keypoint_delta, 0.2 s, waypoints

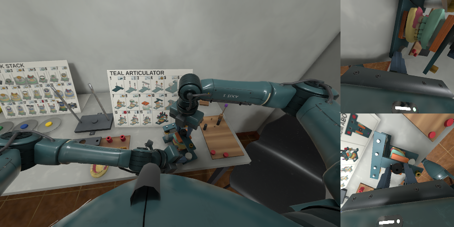R 55 410 297, 0 100 0, 81 0 -59, 36. L 53 505 221, 68 67 30, 61 -74 26, 0. Base. Head -8 46. Camera 534, 0 72 69, 100 0 0

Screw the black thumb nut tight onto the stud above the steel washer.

R500500500490500474510500526 L500502500500500499500500499 B500500500
